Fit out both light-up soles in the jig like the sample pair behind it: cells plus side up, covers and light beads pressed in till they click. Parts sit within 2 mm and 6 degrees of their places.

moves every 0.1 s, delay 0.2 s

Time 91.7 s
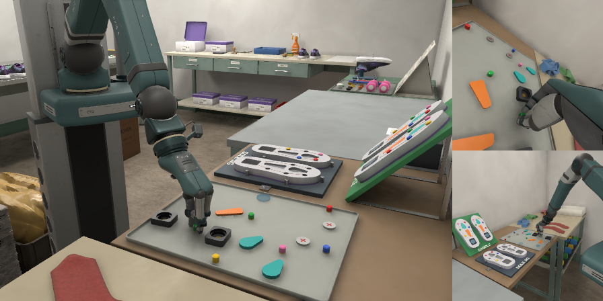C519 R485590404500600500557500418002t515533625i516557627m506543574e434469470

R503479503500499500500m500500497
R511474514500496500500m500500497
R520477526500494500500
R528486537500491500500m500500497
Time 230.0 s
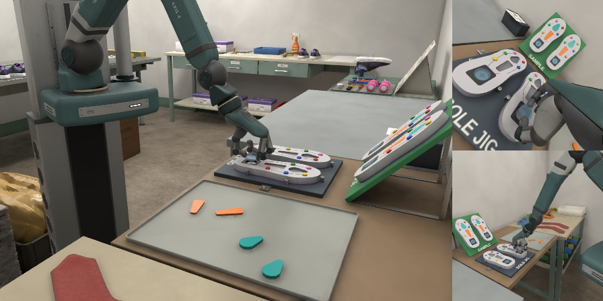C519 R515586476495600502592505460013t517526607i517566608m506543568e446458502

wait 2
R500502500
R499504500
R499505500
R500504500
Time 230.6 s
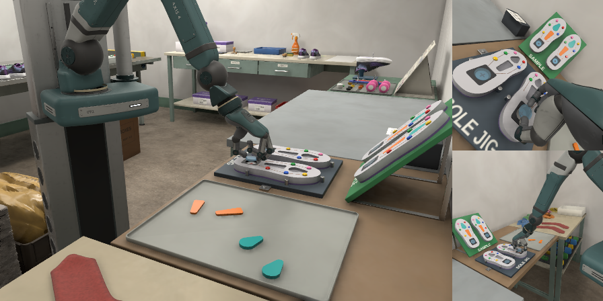C519 R515587476495600502592505460013t517526607i517566608m506543568e447458502

R500504500
R500503500
R500502500
hold
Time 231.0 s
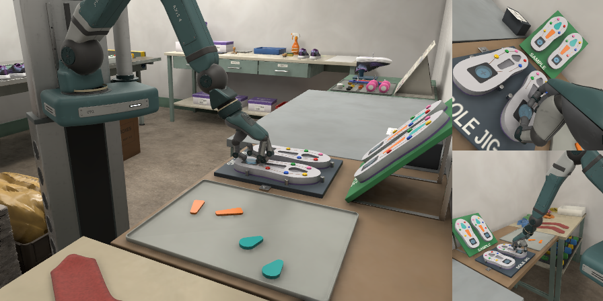C519 R515588476495600502592505460013t517526607i517566608m506543568e448459501

hold
R500500500
hold
hold
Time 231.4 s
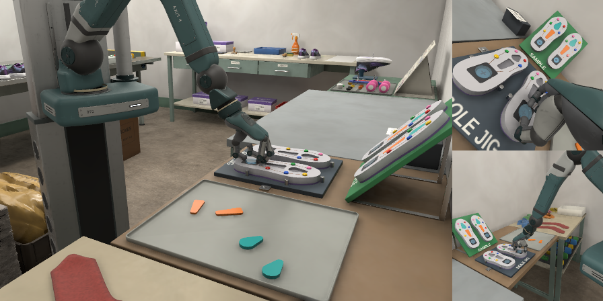C519 R515588476495600502592505460013t517526607i517566608m506543568e448459501

hold
R500500500
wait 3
Rt500501499i501497499
Rt500501500i500499500
Rt500499500i500501500
Rt499496501i499504500
Rt499494500i499506500
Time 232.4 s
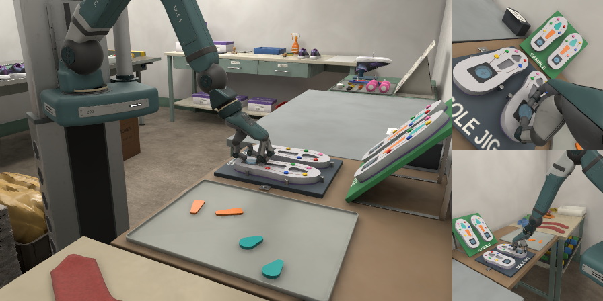C519 R515588476495600502592505460013t517526607i517566608m506543568e448459501

Rt499496500
hold
Ri500502500
hold
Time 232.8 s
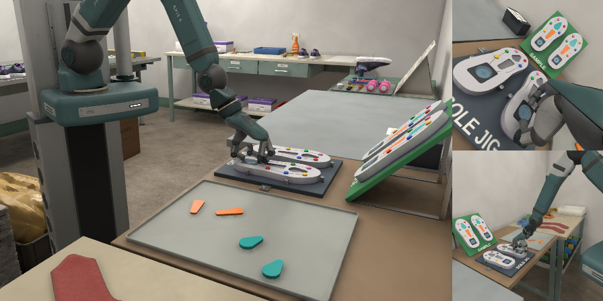C519 R515588476495600502592505460021t516521607i517572608m506543568e448459501

hold
R499500500
R495497502
R490495503
R485496505500500501500m500500502
R485499505501500502500t501501499m500500504
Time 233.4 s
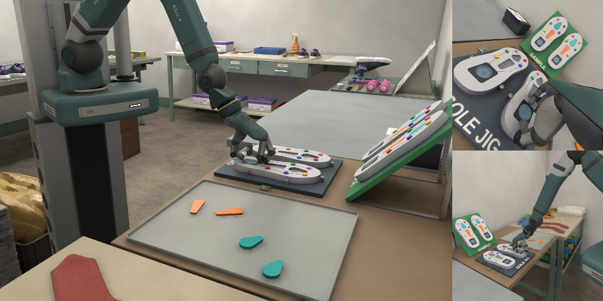C519 R513587477495600502592505460022t516521607i517572608m506543568e446458502

R490501503m500500504
R496504501m500500503
R499507500m500500502
R499510500
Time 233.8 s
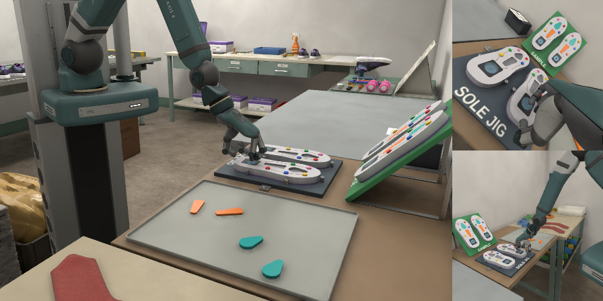C519 R509587478493600503591507460021t517522606i517572608m506543572e445457502

R497514500500500500500
R496516500
R496515501
Ri499502505
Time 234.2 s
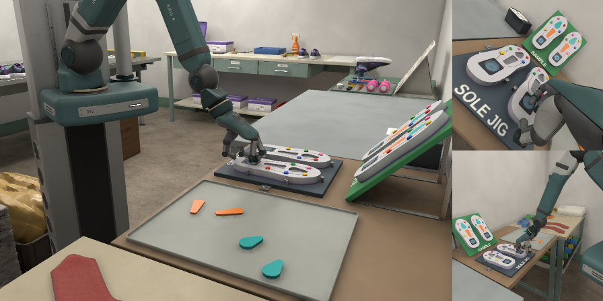C519 R509589478496600502591505460020t517522606i517570604m506543574e446458502

Ri499503506
Ri499503507
R496510500t498492503i497513510
R496501500502500504500t498483513i497526521
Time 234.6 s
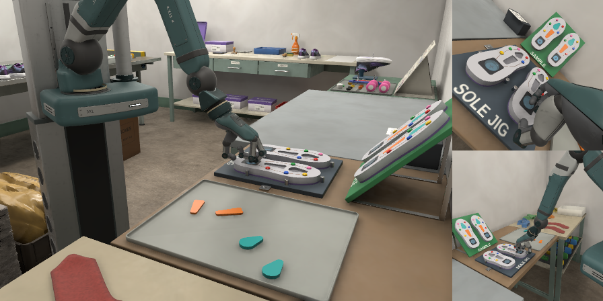C519 R509589478497600501591503460020t517522606i517571604m506543574e446458502

R495491496502501504500t498481517i498525521
R492484483502504505500t501488513i500522517
R488485468502507505500t502496506i500521508m500500501
R485491453502511505500t501501502i500513501
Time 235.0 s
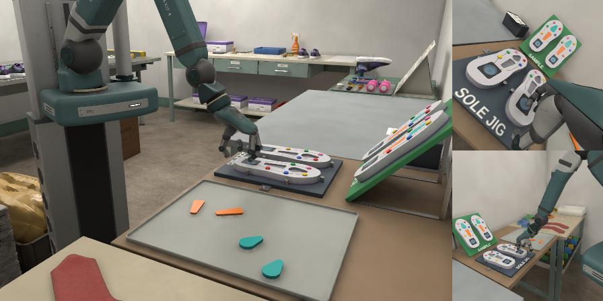C519 R508583477495600502590505458044t515503623i517581626m506543574e441454503

R481494447502512504500t500500501i499501499
R480498445502513504500t499499500i499498499
R481500443502513503500i499498498
R480500444502512503500
